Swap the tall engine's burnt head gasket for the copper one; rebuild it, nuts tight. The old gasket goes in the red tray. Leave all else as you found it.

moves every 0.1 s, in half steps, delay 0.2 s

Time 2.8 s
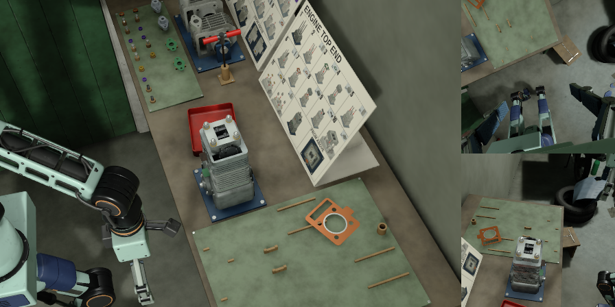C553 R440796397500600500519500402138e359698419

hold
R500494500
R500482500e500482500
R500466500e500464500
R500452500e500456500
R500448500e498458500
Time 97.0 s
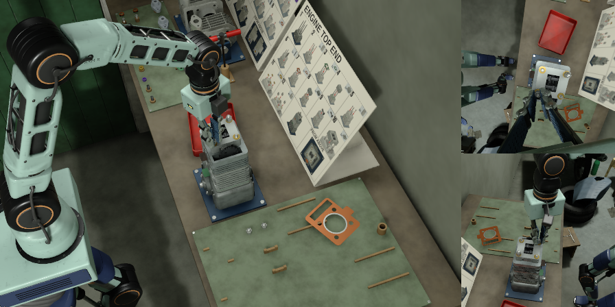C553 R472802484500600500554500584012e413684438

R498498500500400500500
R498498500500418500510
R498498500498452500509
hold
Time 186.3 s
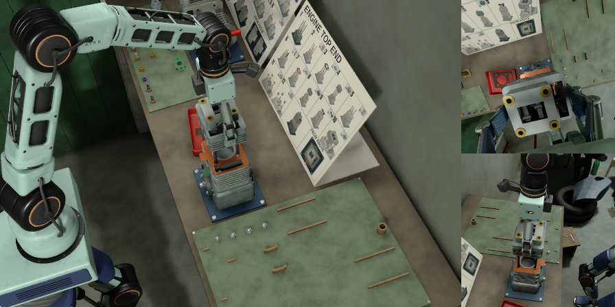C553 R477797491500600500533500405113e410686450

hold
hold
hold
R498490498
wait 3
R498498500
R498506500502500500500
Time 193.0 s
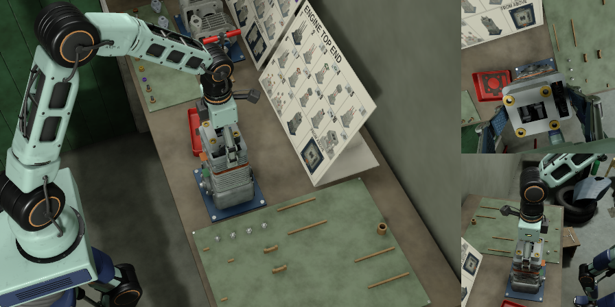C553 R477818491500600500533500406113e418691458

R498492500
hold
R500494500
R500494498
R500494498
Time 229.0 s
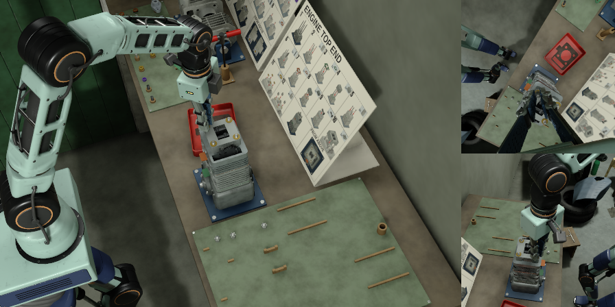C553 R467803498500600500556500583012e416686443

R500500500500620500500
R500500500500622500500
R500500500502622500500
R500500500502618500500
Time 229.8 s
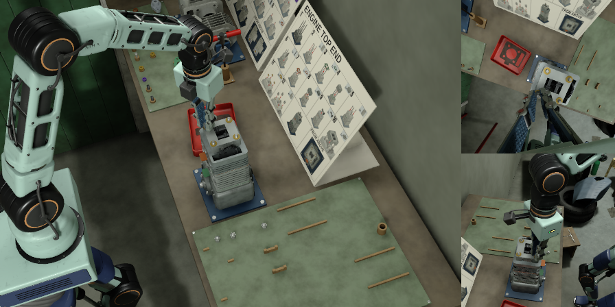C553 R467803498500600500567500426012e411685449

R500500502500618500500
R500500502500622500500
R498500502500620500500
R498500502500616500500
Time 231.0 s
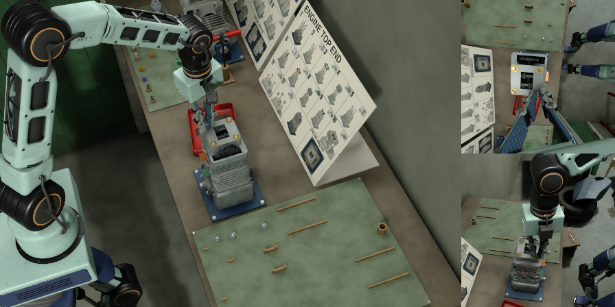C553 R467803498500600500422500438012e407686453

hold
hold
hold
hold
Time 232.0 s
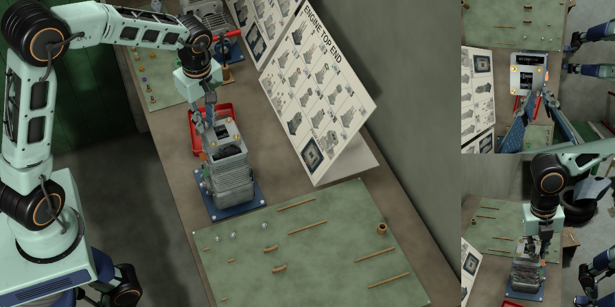C553 R467803498500600500421500439013e407686453

hold
R500500500500500500500
hold
hold
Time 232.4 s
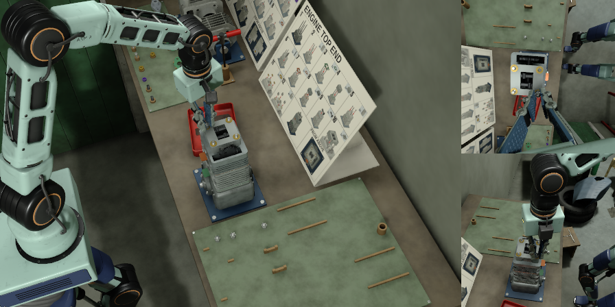C553 R467803498500600500422500438012e407686453

R500500500500520500500
R500500500500536500500
R500500500500528500500
R500500500500512500500
hold
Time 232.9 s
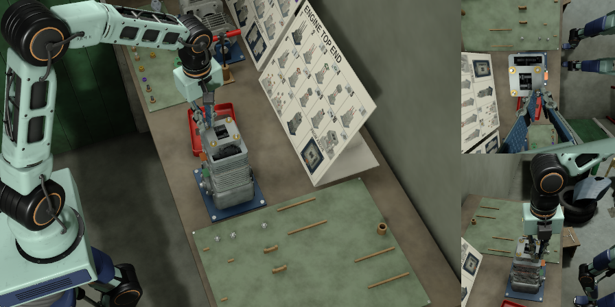C553 R467803498500600500413500450013e406686454

hold
R500500500500502500511
hold
hold
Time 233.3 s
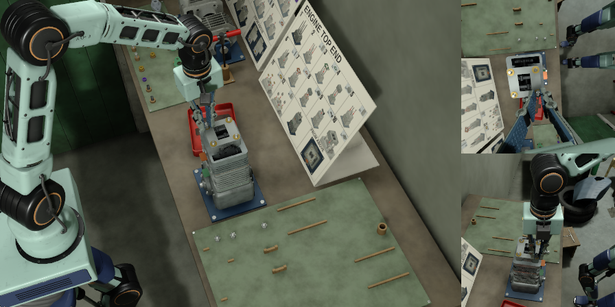C553 R467803498500600500412500452014e406686454

hold
hold
hold
R500480500
R501460496500494500506
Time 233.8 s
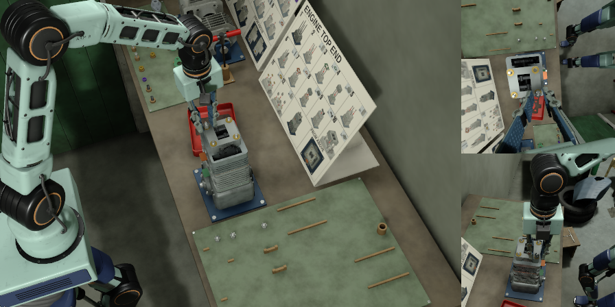C553 R467803498500600500412500453024e406686454

R512456484500476500500
R527468467500458500500
R549484445500444500500
R565494424500432500500
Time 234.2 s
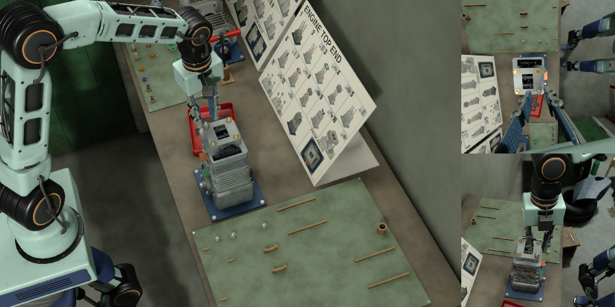C553 R469795494500600500421500439030e405684450

R573500415500426500500
R576500414498424500500
R573502417498426500500
R571508417498424500500
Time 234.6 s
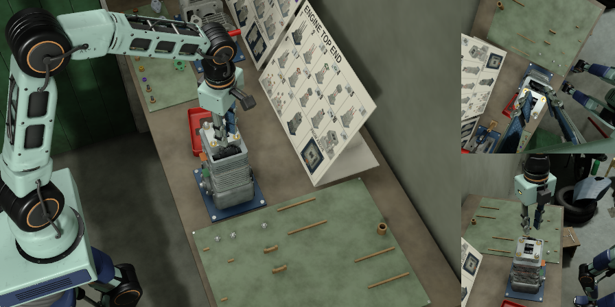C553 R484794477500600500463500407030e412685445

R560524429500428500500
R547542444500432500500e544518497
R529568467498436498500
R515590485498442498500
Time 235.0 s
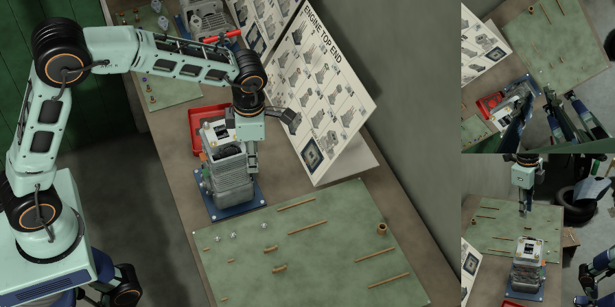C553 R497800461499600501516501401030e422688443

R506606493498444498500
R504608499500446498500
R500614502500446500500
R500612502500448500500
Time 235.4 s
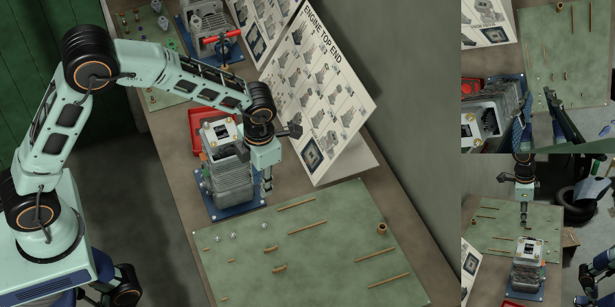C553 R499821459500600500556500417030e433695444

R500612500500446498500
R500608500500448498500
R500584500500460498500
R500560502500472498500
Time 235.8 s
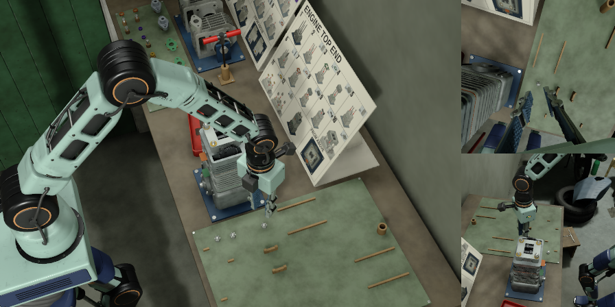C553 R499848459499600500585500448030e446706444

R500528500500486498500
R500508500
hold
hold
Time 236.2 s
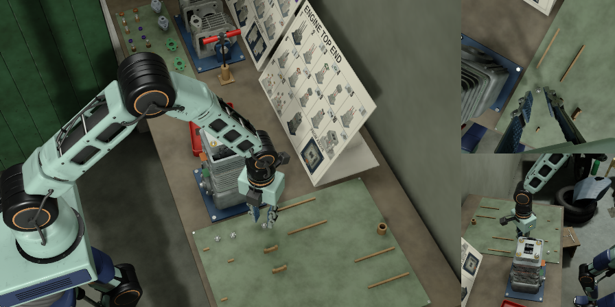C553 R499854459500600500590500456030e451711444

R500512500500500500494
R502524500
R502528500
R502524500
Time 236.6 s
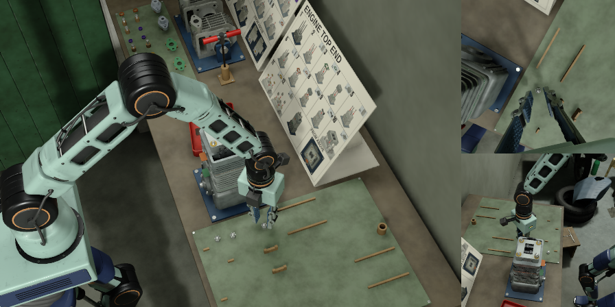C553 R499856459500600500590500456024e452713445

R500520500
R502514500
R502506500
R500502500
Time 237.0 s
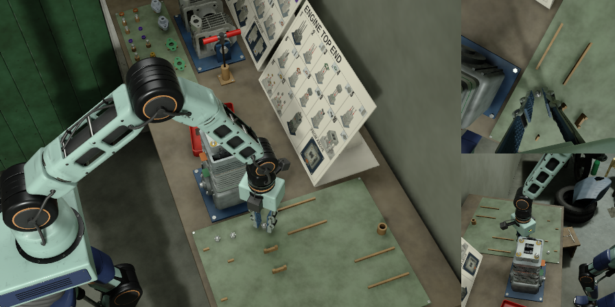C553 R499861459500600500590500456024e454716445

R498500500500500500476
hold
hold
hold
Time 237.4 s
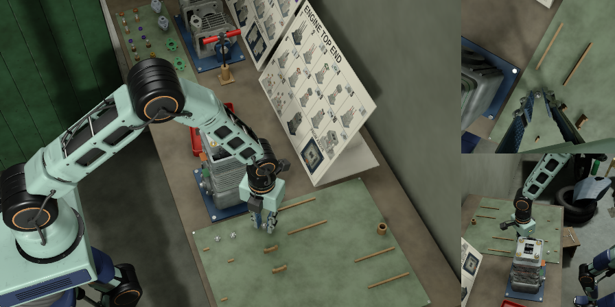C553 R499861459500600500590500456016e454716445

hold
hold
hold
hold
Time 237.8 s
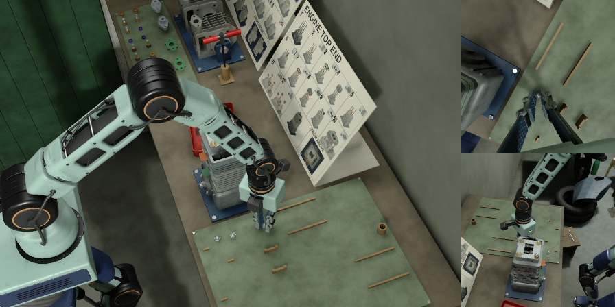C553 R499861459500600500590500456012e454716445

R500480500500494500500
R500456500500484500500
R500426500500460500500
R500406498500438502500
R500392498500426502500
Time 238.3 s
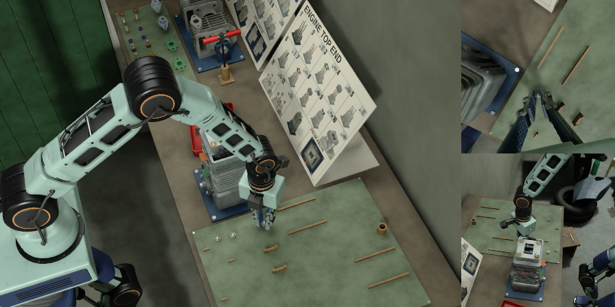C553 R499854459501600500594499465012e450710442

R498392498500424502500
R500392500500424500500
R500390500500422500500
R498392500498422502500
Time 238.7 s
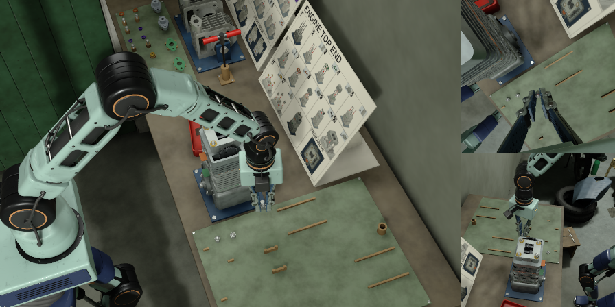C553 R499831459500600500598500519012e440698432

R500392502498422502500
R496404511500424502500
R489418522500426502500
R479440542500428502500
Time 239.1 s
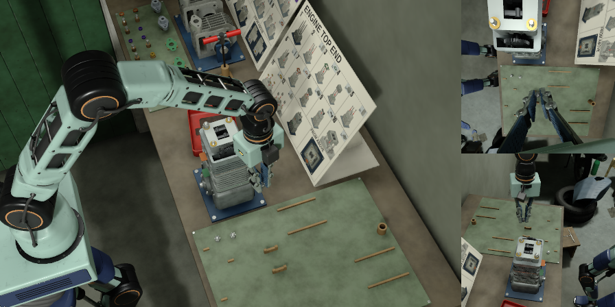C553 R499808460501600500572500570012e430691426

R470460563500428500500
R462482582500430500500
R456494591500434502500
R457502585500440500500
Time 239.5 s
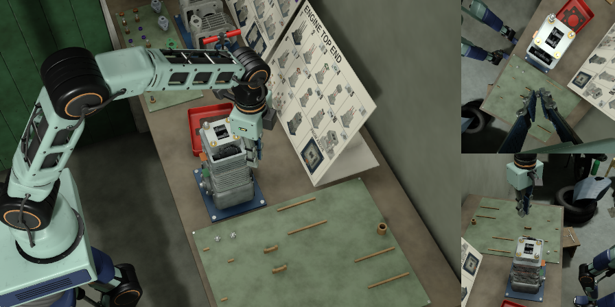C553 R494796470501600500525500597012e427689428

R464506574500450500500
R475516548502468500500
R489524522502486500500
R497518505
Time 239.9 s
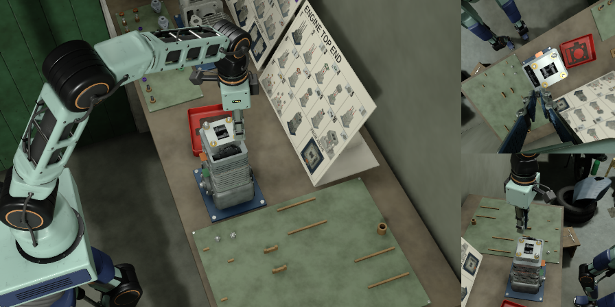C553 R486796488500600499483501599012e429690432

hold
R500500500500500500500
hold
R500502500
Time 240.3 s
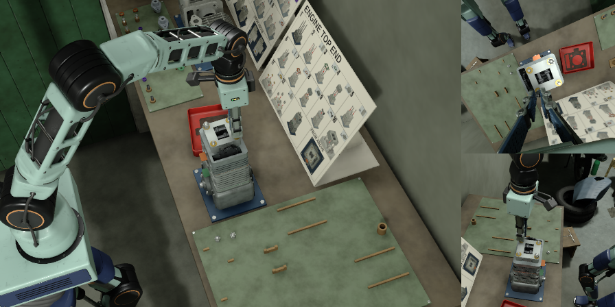C553 R485800489500600500480500598012e430691432

R500506500
R500512500
R500516500
R500514500500508500500
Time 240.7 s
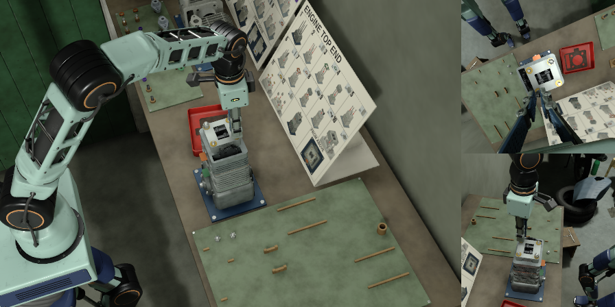C553 R485801489500600500480500598012e430691432

R500508500500550500500
R500506500500594500500
R500506500500616500500
R500506500500620500500
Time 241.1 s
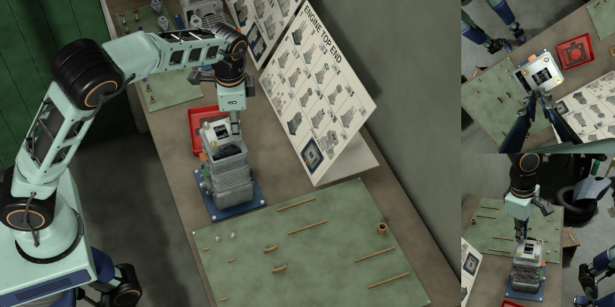C553 R485802489500600500515500599012e430691435

R500504500500622500500
R498504500502622500500
R498504502502622498500
R500504502500620500500
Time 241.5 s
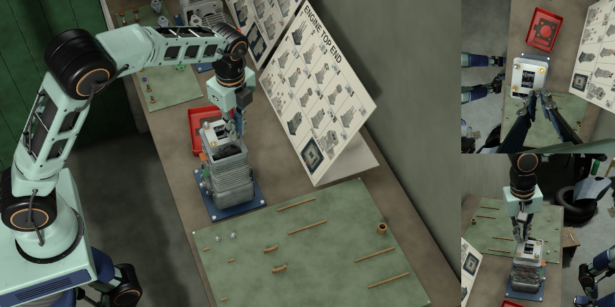C553 R485802489500600500587500550012e426690439

R500504502500622500500
R500504502500624500500
R500504502500620500500
R500504502502622500500
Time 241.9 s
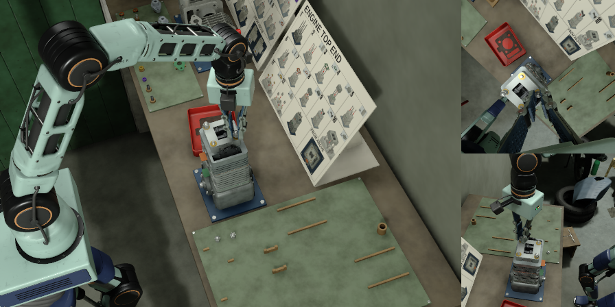C553 R485802489500600500593500464012e423689443

R500504502502620500500
R500504502500622500500
R500504502500620500500
R500504502502622500500
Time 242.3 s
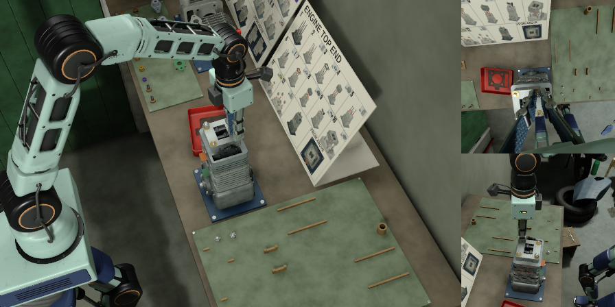C553 R485802489500600500529500404012e421689447

R500504502500622500500
R500504502500622500500
R498504502500620500500
R498504502500620500500
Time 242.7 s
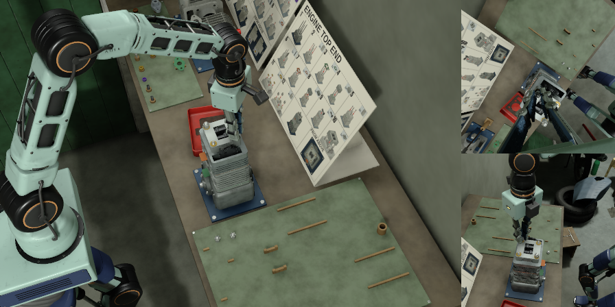C553 R485802489500600500443500418012e418689451

R498502502500622500500
R498498502500622500500
R498496502500620500500e480502524
R498492502500612500500
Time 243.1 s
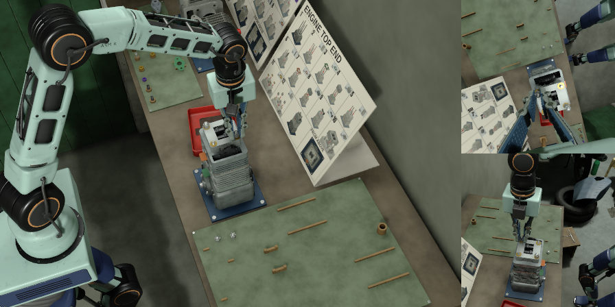C553 R485802489500600500400500493012e416689455

R498492502500570500500
hold
R498492502500504500500
hold
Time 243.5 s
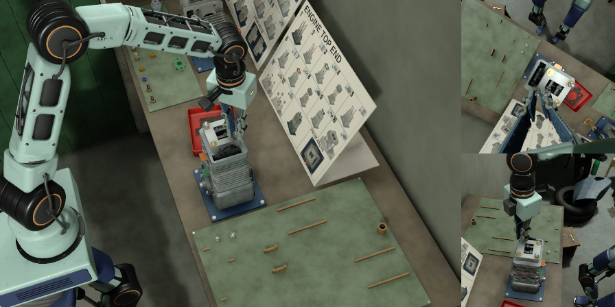C553 R485802489500600500411500545012e414690459

hold
R498492502502500500510
R498492502502500500509
hold
hold
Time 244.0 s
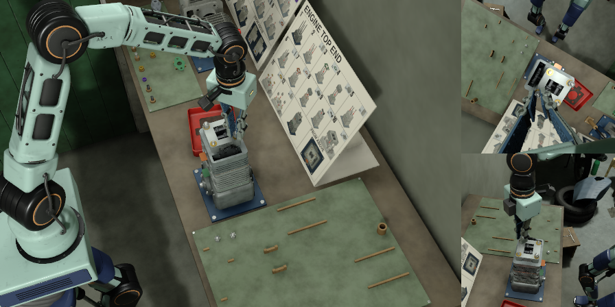C553 R485802489500600500411500546016e413690458

R500500500498490500500
R500500500498450500500
R500500500500406500500
R500500498500384500500
